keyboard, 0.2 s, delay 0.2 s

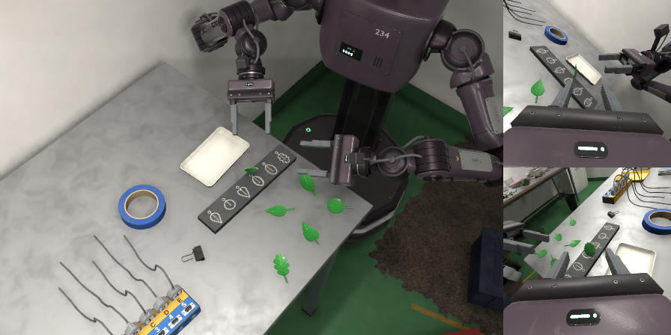R 19 988 772, 2 49 -87, -99 15 7, 69. L 144 993 694, -90 32 29, 13 -45 88, 55. Camera 1114, 2 83 56, 100 -2 0

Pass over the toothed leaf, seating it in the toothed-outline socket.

R> d1 r1 s1 L> d1 s1
